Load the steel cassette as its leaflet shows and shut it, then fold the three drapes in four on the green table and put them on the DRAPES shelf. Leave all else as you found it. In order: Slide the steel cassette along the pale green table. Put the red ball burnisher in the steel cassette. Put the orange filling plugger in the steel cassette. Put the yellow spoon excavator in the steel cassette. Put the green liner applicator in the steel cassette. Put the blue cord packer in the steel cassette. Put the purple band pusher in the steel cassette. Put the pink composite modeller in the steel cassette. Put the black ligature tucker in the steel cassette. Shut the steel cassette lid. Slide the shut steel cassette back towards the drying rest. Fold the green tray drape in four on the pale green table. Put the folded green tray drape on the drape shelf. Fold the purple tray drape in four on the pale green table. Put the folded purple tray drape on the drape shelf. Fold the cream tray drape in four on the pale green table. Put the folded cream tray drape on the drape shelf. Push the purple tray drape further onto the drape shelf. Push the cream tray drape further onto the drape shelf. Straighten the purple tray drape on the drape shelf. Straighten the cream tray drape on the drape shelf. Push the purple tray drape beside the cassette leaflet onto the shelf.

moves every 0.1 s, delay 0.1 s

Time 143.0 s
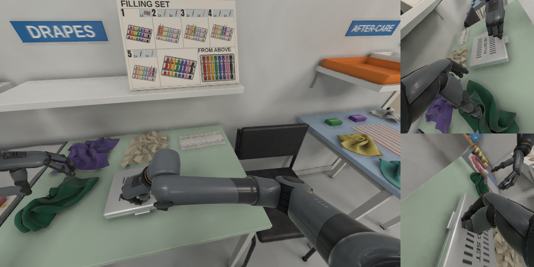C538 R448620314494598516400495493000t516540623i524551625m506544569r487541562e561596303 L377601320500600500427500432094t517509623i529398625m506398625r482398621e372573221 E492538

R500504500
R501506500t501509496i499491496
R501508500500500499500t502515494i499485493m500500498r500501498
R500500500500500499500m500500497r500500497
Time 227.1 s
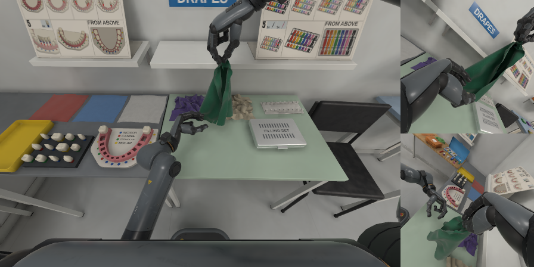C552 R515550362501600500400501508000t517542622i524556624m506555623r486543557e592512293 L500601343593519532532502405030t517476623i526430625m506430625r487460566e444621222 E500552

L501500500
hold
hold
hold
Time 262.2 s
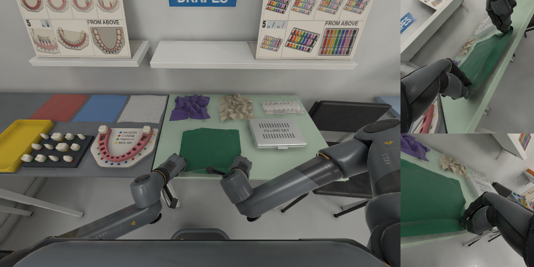C552 R535647318501599517559486580000t517542622i524555624m506554623r486543557e601564294 L477647318503595531447528420000t514461624i524448625m506447626r486457556e389599233 E500552

hold
hold
hold
hold
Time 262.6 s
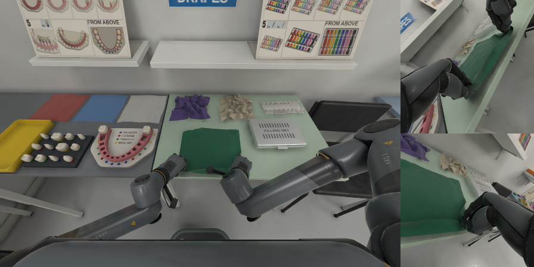C552 R535647318501599517559486580000t517542622i524555624m506554623r486543557e601564294 L477647318503595531447528420000t514461624i524448625m506447626r486457556e389599233 E500552

hold
Rt501507498i500495499m500497499r500499501
Rt500499500i500500499m500502500r500499504
Rt500492501i500505500m500506501r500498508
Rt500490502i501506501m500507502r500500507
Rt500491502r500499505
Rt500496501r500499503
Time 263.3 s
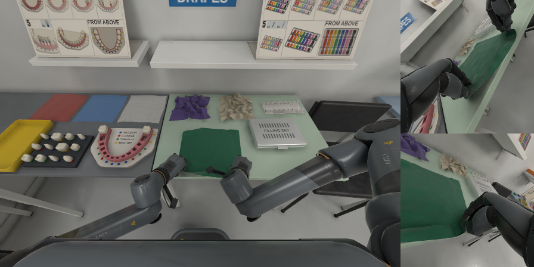C552 R535647318501599517559486580006t517536623i525559624m506559624r487541564e601564294 L477647318503595531447528420000t514461624i524448625m506447626r486457556e389599233 E500552

Rt500493500i501506500m500506500
R500498500t500499500i500501500m500501500
R500494500t500495500i500504500m500504500 L500500500500499500500
R501491500t500492500i501508500m500508500
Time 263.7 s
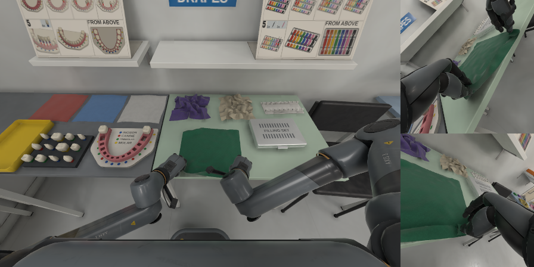C552 R535646318501599517559486580018t517529624i525564625m506564625r487540567e601564294 L477647318503595531447528420000t514461624i524448625m506447626r486457556e389599233 E500552

R501493500
hold
hold
hold
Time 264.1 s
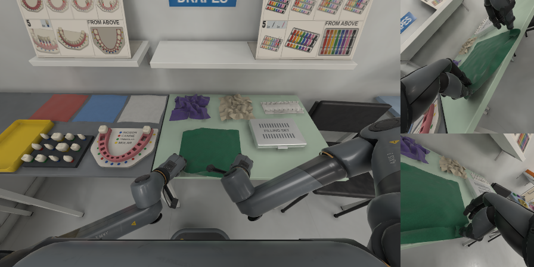C552 R536644318501599517559486580033t517522624i526572625m506572625r487540567e602562293 L477647318502595531448528419000t514461624i524448625m506447626r486457556e390600233 E500552

R501497499
R502493499t500498500i500501500m500502500
R503488498i500502500
R503486497501499499500t500498500
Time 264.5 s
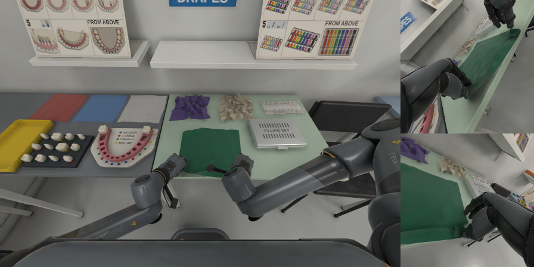C552 R536642317501599517559486580034t517521624i526572625m506572625r487540567e602562293 L477647318502595531448528419000t514461624i524448625m506447626r486457556e390600233 E500552

R504487495502497499500t500498500i500502500m500502500
R502489493502495499500e509501490
R502490493503494498500e519526470
R506493492505492497500e525539453
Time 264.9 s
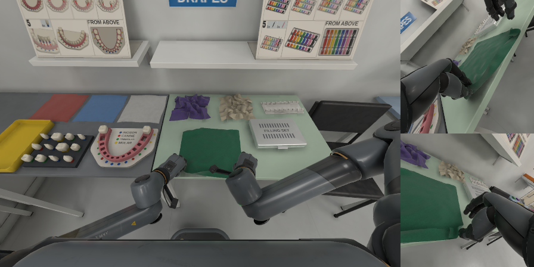C552 R537637315501598519555483582039t517519624i526575625m506575625r487540567e606560290 L477647318502595531448528419000t514461624i524448625m506447626r486457556e390600233 E500552

R509496490507490496500e522532452
R508497489508489495500e517520460
R507498490508488495500e514508467
R507498490508488495500e513499472
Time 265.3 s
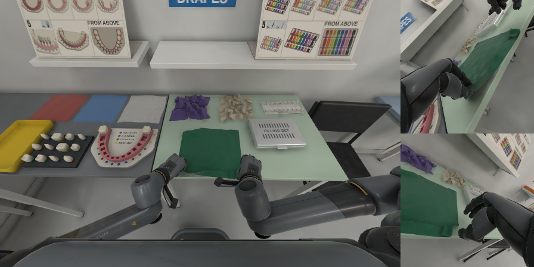C552 R540634312504596528542473587040t517519624i526575625m506575625r487540567e615573271 L477647318502595531448528419000t514461624i524448625m506447626r486457556e389600233 E500552

R507498489508488496500e511492478
R507498489508488496500
R507498489508488496500
R507499490506489496500
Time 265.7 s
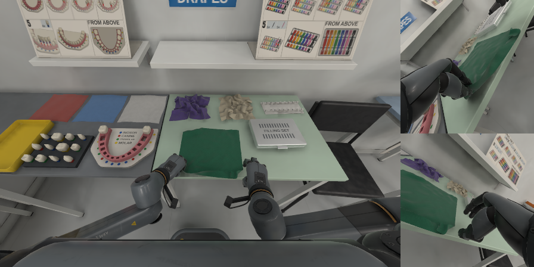C552 R544633308505591540524460589040t517519624i526575625m506575625r487540567e620570262 L477647318502595531448528419000t514461624i524448625m506447626r486457556e390600233 E500552

R506499491505490496500
R504499493504493497500
R503499495503495498500
R502500498502497499500
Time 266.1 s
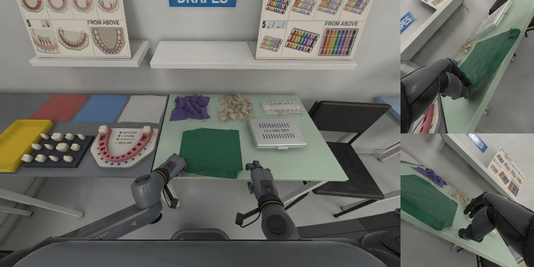C552 R546632304504587548508452587040t517519624i526575625m506575625r487540567e623564257 L477647318502595531448528419000t514461624i524448625m506447626r486457556e390600233 E500552

hold
R500500500
hold
hold
R497501501499498500500t500499500i500501500
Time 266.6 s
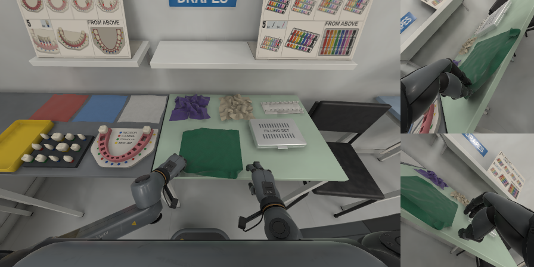C552 R546632303504587550505450586040t517519624i526575625m506575625r487540567e623563256 L477647318502595531448528419000t515461624i524448625m506447626r486457556e390600233 E500552

R492502503498496499500t500499500i500500499
R487503507497495498500t500498500i500502500m500502500
R481504509495493498500t500499500i500500499m500500499
R475506511493490497500t500496500i500504500m500504500
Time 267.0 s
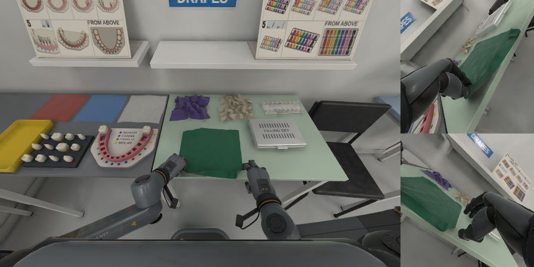C552 R542633305502588547499453588042t517518624i526576625m506576625r487540567e623564258 L477647318502595531448528419000t515461624i524448625m506447626r486457556e390600233 E500552

R469507513492488496500t500499500i500501500m500501500e490508524
R467509514492487496500t500495500i500505500m500505500e487508528
R466509514491486496500t500499500i500500501m500500499
R465508515491486496500t500495500i500505500m500505500
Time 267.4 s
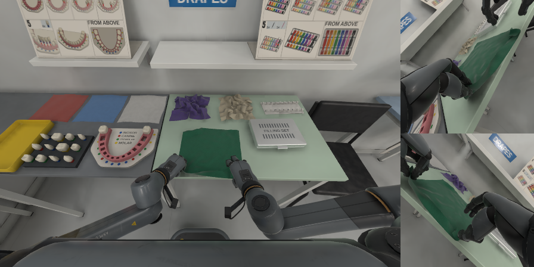C552 R529637311500593536480465591048t517514624i526579624m506579625r487540567e618568267 L477647318502595531448528419000t515461624i524448625m506447626r486457556e390600233 E500552

R465508515491486496500t501500500i500500501m500501500
R468512513492487496500t500495500i501505500m500506501e481504528
R473518511493489496500m500504500e480505526
R481522506495492498500e484509516
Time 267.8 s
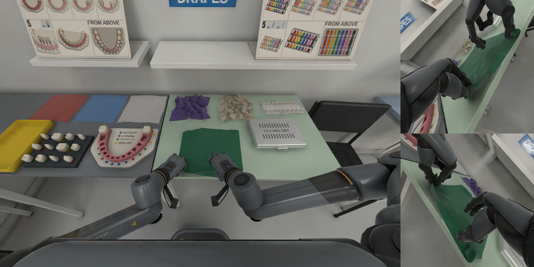C552 R514643317501597524460479589055t517511624i527582625m506583625r487540567e611571279 L477647318502595531448528419000t515461624i524448625m506447626r486457556e390600233 E500552

R492524500e491512504
R499522497
R501517497t500501500m500499500
R502510497i500499500
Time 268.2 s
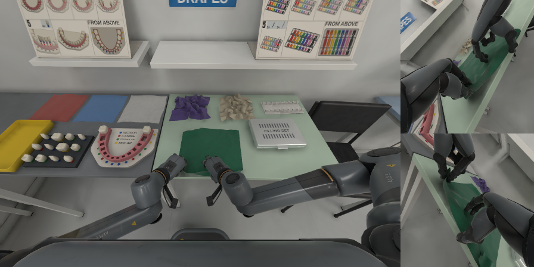C552 R511652317501598521455482588059t517509624i527585625m506585624r487540567e606576283 L477647318502595531448528419000t515461624i524448625m506447626r486457556e390600233 E500552

R502504497501501500500i500501500
R504501494501503500500t500501500
R505500491501504501500t500505500i500498500m500498500r500500499
R508501489501506501500t500502500i500498500m500497500r500501500
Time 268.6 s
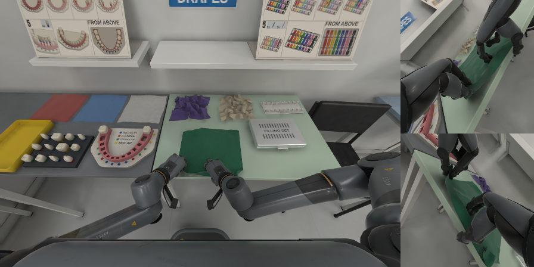C552 R512654315501598522458481589058t517510624i527585625m506584625r487540567e606578282 L477647318502595531448528419000t515461624i524448625m506447626r486457556e390600233 E500552

R509501488502507501500t500504500i500495500m500495500r500500501
R511501488502507502500t500504500i499491500m500495500r500500501
R512501489502508502500i500495500m500495500e505503491
R514501492501508502500t500504500i500495500m500495500
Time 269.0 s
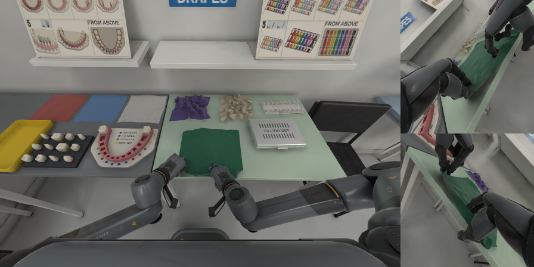C552 R516655310501597524468478592047t517515624i526578625m506579625r487540567e608580277 L477647318502595531448528419000t515461624i524448625m506447626r486457556e390600233 E500552

R516500495501508502500t500504500i499494500m500495500
R517500497501508501500t500509500m500495500
R517500497501508501500t500504500i499494500m500495500
R516500498501507502500t500504500i500496500m500495500
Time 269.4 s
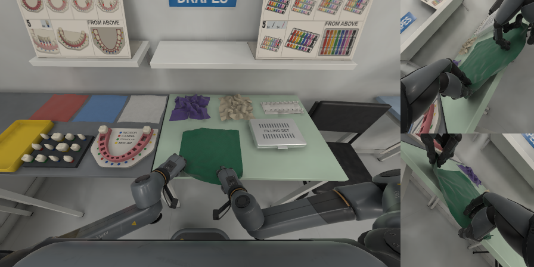C552 R523655308502597525480475595034t517521624i526572625m506573625r487540567e611580273 L477647318502595531448528419000t515461624i524448625m506447626r486457556e390600233 E500552

R516500498500506502500t500501500m500499500
R516500499500504501500t500506499i500496499m500498499r500500499e508491493
R517500499500503500500t500502500i500499500m500498500e508489495
R517500499500503500500t500502500i500498500m500498500
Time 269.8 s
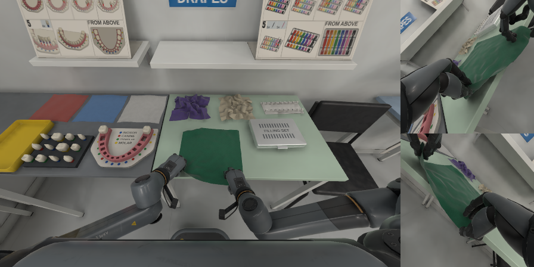C552 R530655307501597526488474596026t517525623i525567625m506570624r487540567e614577268 L477647318502595531448528419000t515461624i524448625m506447626r486457556e390600233 E500552

R517500499500504501500t500506498i500497499m500496499r500500498
R517500499500504501500t500502500i500499500m500499500r500500501
R517500499500503501500t500499500i500501500r500500501
R515500499500502501500t500497501
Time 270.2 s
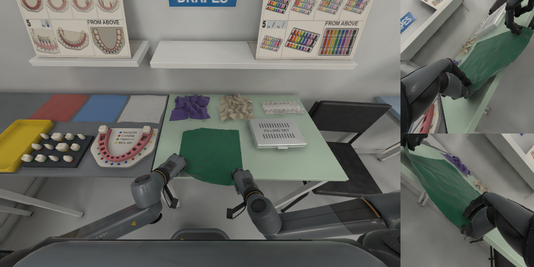C552 R538654307501597526493474596021t517529623i525565624m506567624r487540566e618573265 L477647318502595531448528419000t515461624i524448625m506447626r486457556e390600233 E500552

R513500499500502500500
R510500500500502500500
R507500500500502500500
R504500500
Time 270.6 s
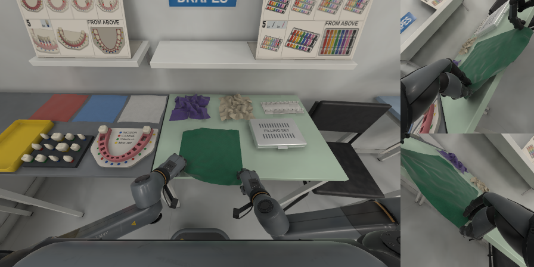C552 R543654307501597526496474597024t517526623i525567625m506567624r487540567e620569262 L477647318502595531448528419000t515461624i524448625m506447626r486457556e390600233 E500552

hold
hold
Ri500501500
R500501499503500500500t500499500m500501500
R499502498505499500500t500497500i500503500m500503500
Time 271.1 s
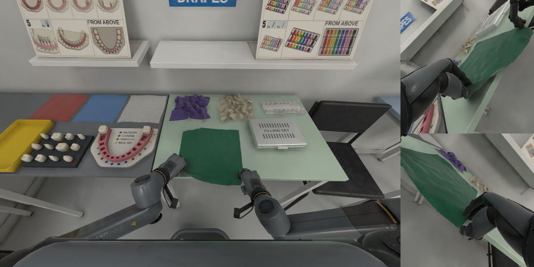C552 R544654307502596526497474596025t517526623i525567625m506567624r487540567e621569261 L477647318502595531448528419000t515461624i524448625m506447626r486457556e390600233 E500552

R498502497508499499500e497508502
R498503496511499499500i500503500
R497505495513498499500t500496500i500504500m500504500
R497506494515498498500t500497500i500502500m500503500
